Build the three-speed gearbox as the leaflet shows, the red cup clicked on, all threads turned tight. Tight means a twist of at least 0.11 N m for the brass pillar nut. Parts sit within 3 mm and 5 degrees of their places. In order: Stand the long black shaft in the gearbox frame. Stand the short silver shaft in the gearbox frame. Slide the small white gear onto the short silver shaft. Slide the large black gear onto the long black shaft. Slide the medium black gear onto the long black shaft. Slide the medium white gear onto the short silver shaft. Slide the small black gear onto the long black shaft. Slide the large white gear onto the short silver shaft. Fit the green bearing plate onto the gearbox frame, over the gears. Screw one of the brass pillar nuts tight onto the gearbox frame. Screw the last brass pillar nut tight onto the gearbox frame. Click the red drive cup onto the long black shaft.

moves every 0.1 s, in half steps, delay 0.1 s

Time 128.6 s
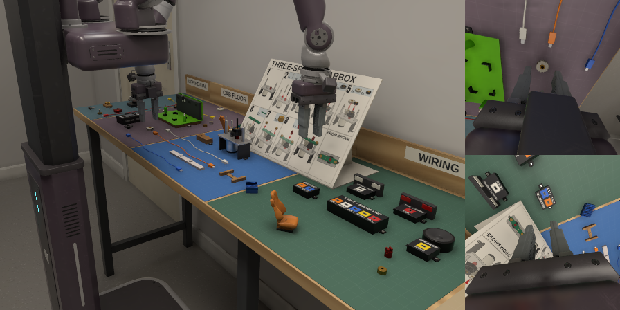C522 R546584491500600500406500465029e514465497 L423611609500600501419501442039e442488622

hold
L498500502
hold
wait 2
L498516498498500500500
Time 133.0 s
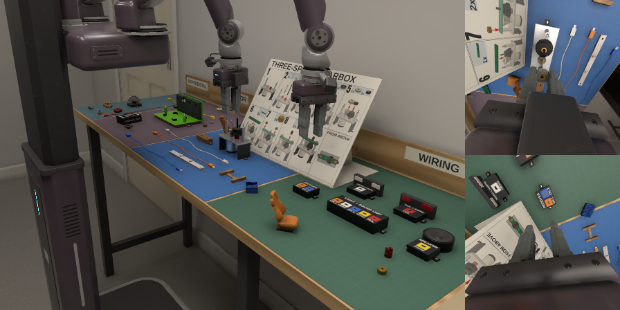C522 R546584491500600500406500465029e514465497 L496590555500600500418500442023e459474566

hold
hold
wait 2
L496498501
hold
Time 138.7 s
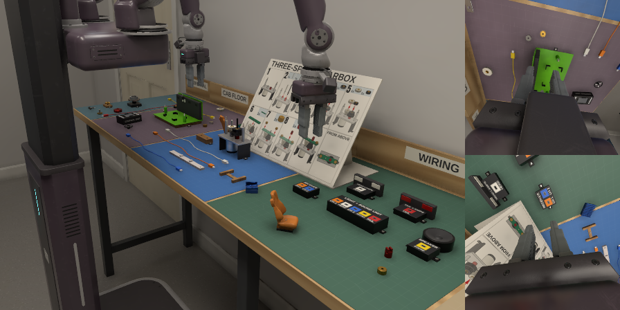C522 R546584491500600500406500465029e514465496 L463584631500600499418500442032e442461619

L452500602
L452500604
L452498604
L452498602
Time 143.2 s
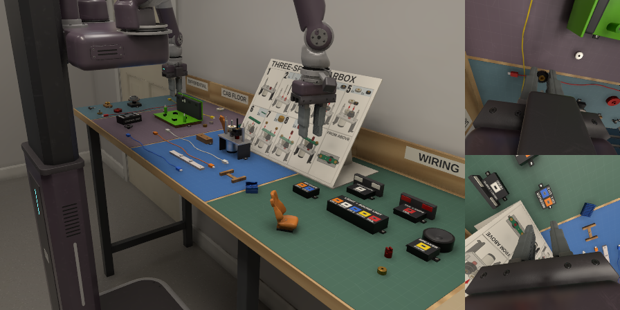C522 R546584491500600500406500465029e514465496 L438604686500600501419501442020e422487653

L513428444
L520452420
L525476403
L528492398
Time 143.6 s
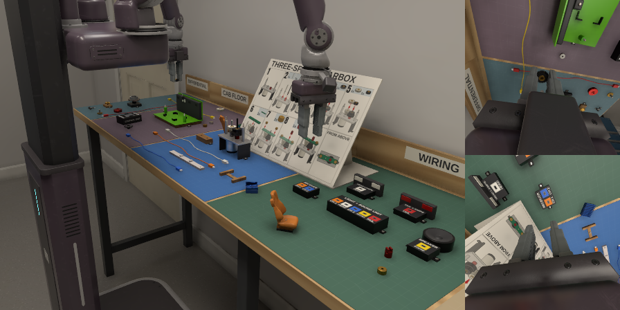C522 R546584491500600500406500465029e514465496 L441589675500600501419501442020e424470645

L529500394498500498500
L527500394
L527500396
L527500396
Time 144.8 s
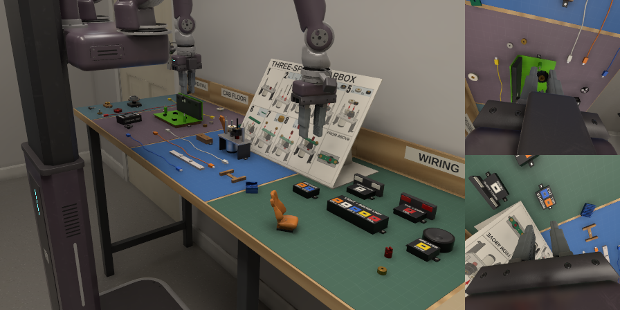C522 R546584491500600500406500465029e514465497 L458588614500600501418501442020e445462609

hold
hold
B500499500
L498498498 B502492500
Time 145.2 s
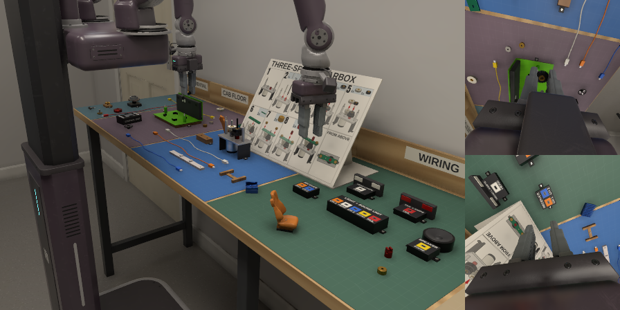C522 R546584491500600500406500465029e514465497 L458588613500600500418500442020e446462608

B505478500
B509463500
B511454499
B512450499
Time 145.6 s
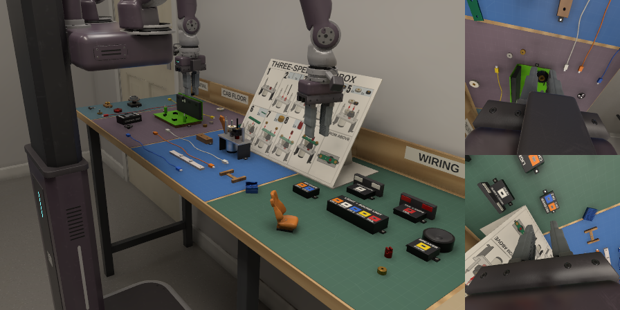C522 R551583486500600499406500465029e521465491 L463588608501600500418500442020e452462602

B511453499
B509463500
B506476500
hold
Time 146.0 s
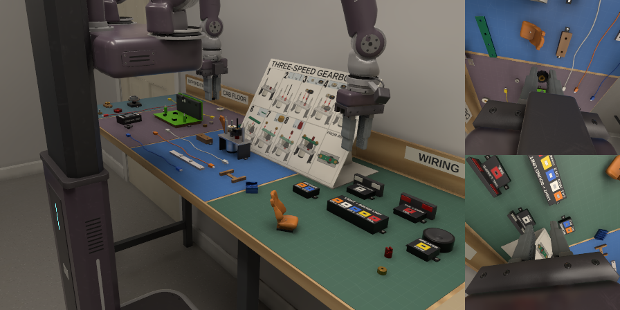C522 R569585470499600500406499465029e536465477 L482588593499600501418500443020e468462589

hold
hold
hold
hold
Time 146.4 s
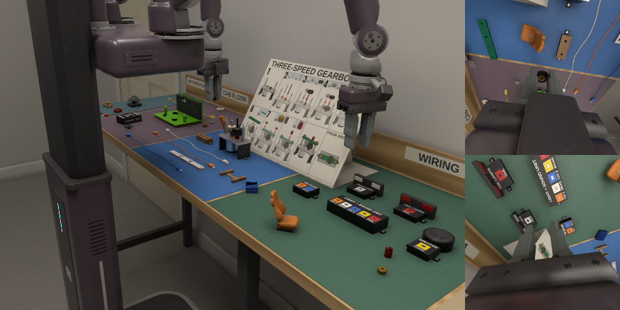C522 R568583471500600499406500465029e537465476 L481588593500600500418500442020e469462588

hold
hold
hold
hold
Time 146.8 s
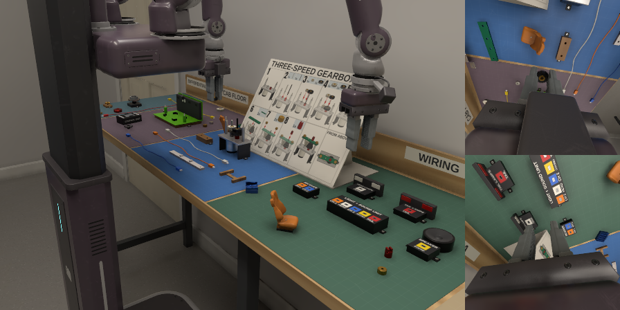C522 R570585470500600500406500465029e537465476 L482588592500600500418500442020e469462587

hold
L509498476
L522498446
L533498422
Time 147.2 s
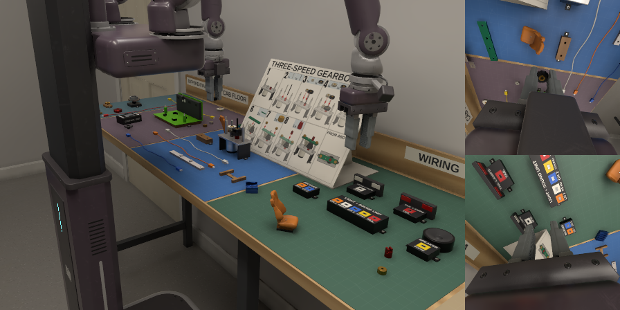C522 R569584470500600500406500465029e537465476 L483588591500600500418500442020e470462586

L540498406
L540498400
L540500398498498498500
L540500400
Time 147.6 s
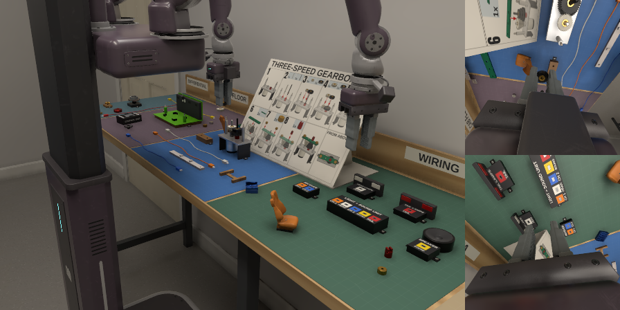C522 R569584470500600500406500465029e537465476 L491588572500600501418500442020e474462570

L539498404
L530502420
L523506442
L512506469
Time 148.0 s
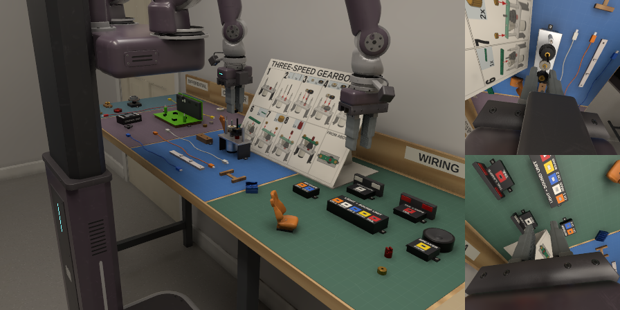C522 R569584470500600500406500465029e537465476 L499588553500600501419501442020e476464556

hold
hold
hold
hold
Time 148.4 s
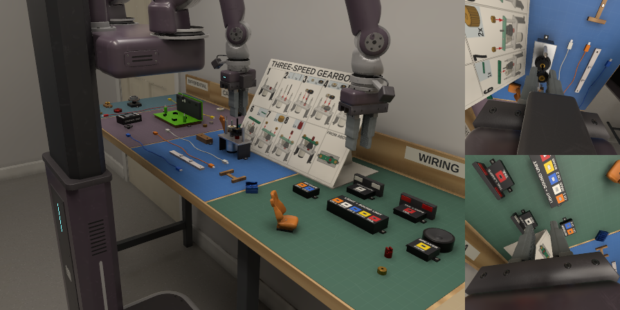C522 R569584470500600500406500465029e537465476 L501589549500600500419500442020e477466553

hold
L498500500
L496504501
L496508501
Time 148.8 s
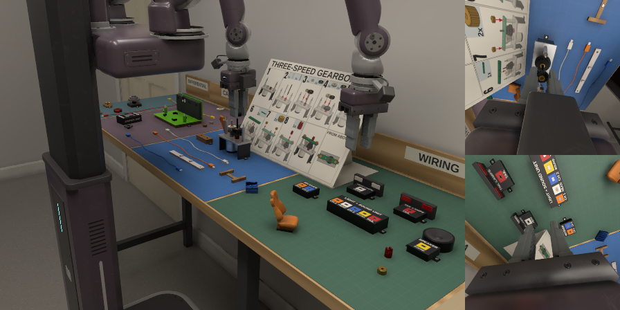C522 R569584470500600500406500465029e537465476 L501589549500600500419500442020e477466553

L496508501
L496508501
L496510499
L498510498
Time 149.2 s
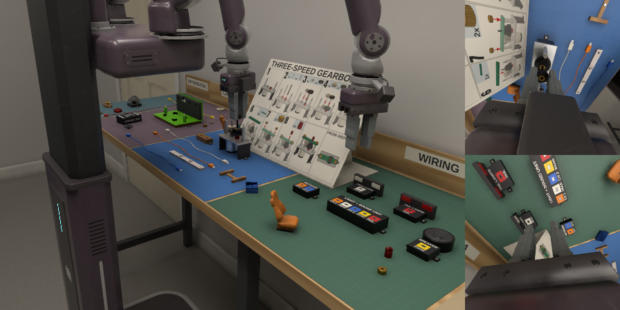C522 R569584470500600500406500465029e537465476 L501591549500600500419500442020e477468553

L498508500
L498508500
L496508501
L496508501
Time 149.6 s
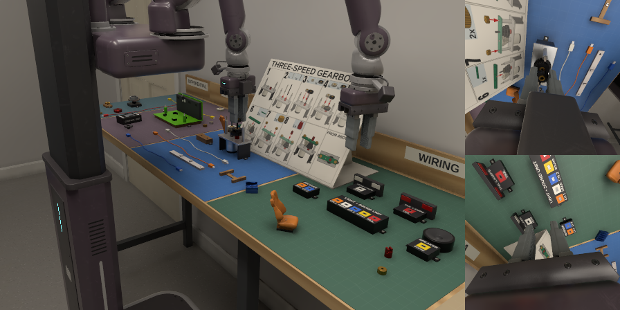C522 R569584470500600500406500465029e537465476 L501594549500600500419500442020e478470553

L498510500
L498510500
L498508500
L496508501
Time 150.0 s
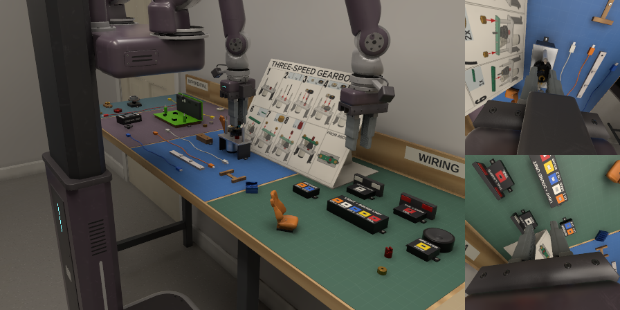C522 R569584470500600500406500465029e537465476 L501596549500600500419500442020e479472553

L496510501
L498510500
L498508500
L496506501
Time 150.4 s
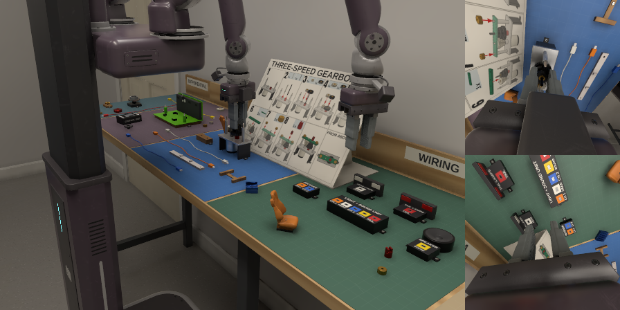C522 R569584470500600500406500465029e537465476 L501598549500600500419500442020e480474553

hold
hold
L498498500
hold
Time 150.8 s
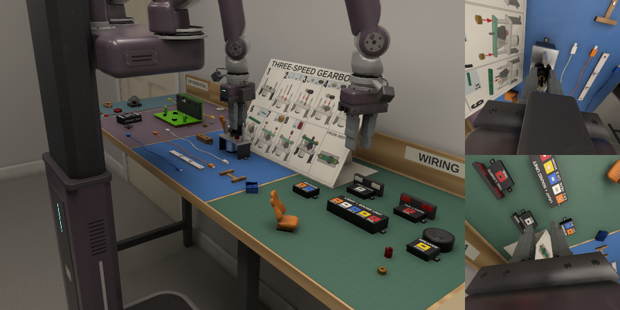C522 R569584470500600500406500465029e537465476 L501598549500600501419501442020e480474553

hold
hold
L496500501500500500510
L496500501500500500509
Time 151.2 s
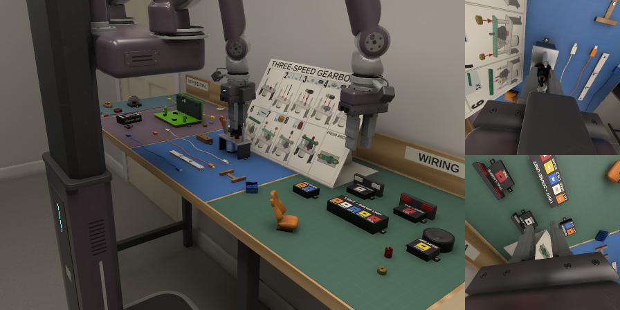C522 R569584470500600500406500465029e537465476 L501598549500600500419500442020e480474553

hold
L498498500
R498498498 L498496500
R496498480 L498476500
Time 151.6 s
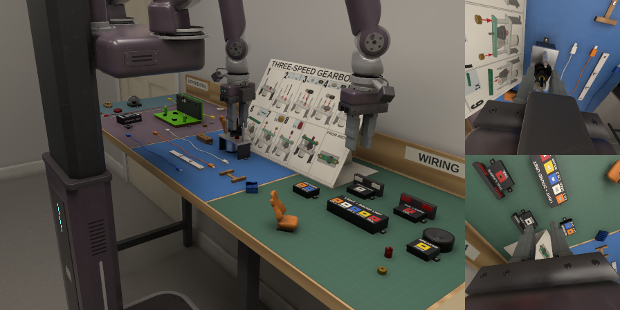C522 R569584470500600500406500465029e537465476 L501599549500600500419500442029e480474553

R495500456 L496452501
R494500430 L496438509500494500500
R493500409 L494438522500486500503
R492502402 L492458551500478500500
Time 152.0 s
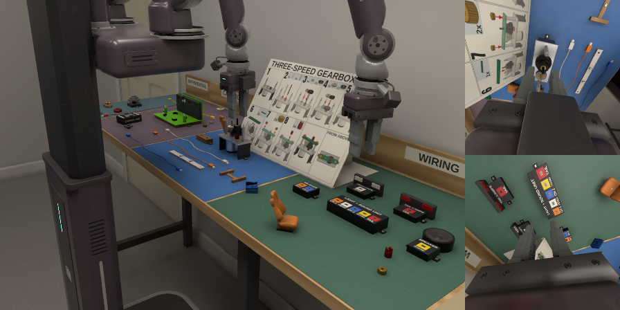C522 R569585459500600500406500465029e537466470 L501589550500600500421500439029e477467554

R491502400 L489480582500472500500
R492502402 L487496603500470500500
R492502402 L484500612500468500500
R493502399 L483500614500466502500
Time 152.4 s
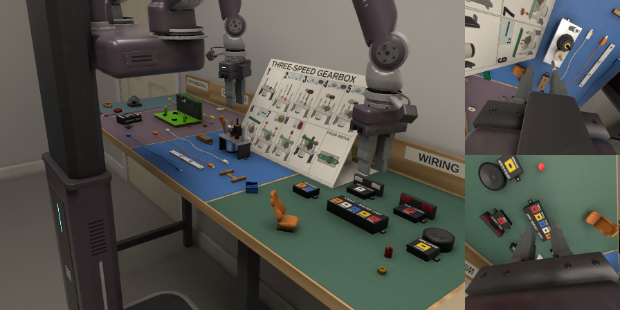C522 R568586437500600500406500465029e534470457 L499585568501600500434500424032e475461565

R493502397500500498500 L483500614500464502503
R493504397 L483500612502466500500
R491508398 L483500614502466500500
R492524412 L483500616502466500500
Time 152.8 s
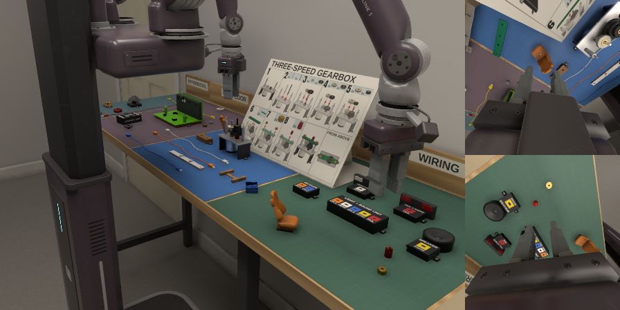C522 R567587415500600501406500465029e530476444 L496585591500600499455499410035e473462582

R494546432 L483500616502466502500
R497568458 L485500613502466502500
R497586478 L485500615502464500504
R496582493 L485500615502466500500
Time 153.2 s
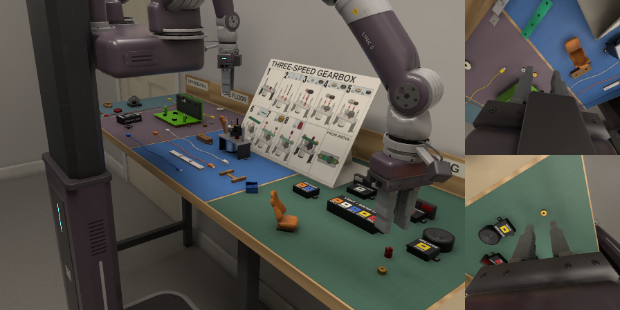C522 R566598402500600501406500465029e528491436 L493585615500600499479499402035e468464598

R496566501 L483500616502466500505
R498536502 L483500612502466500500
L483500614502464502500
L483500616502464502500
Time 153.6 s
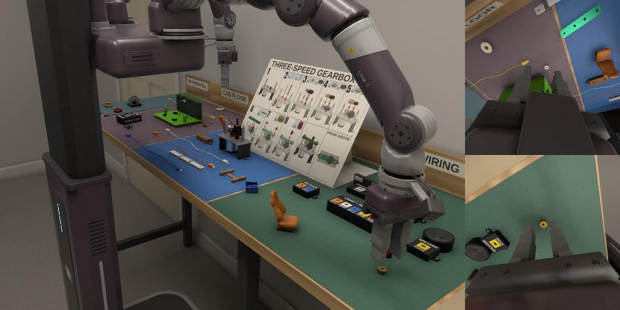C522 R566610402500600500406500465029e528505436 L490585639500600499505499400040e463468611

R498498500 L483500614502466500503
L483502614500466500500
L484506610500466500500
L486524599502468500500
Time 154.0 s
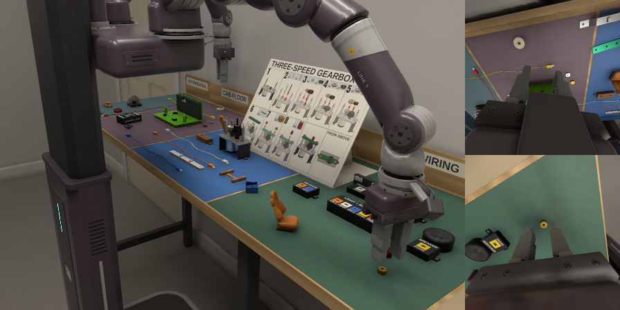C522 R566610402500600500406500465029e528505436 L487585662500600498529499404043e458477623

L488548580502470500500
L492578551502468500500
L495598524502466500503
L497592507502476500500
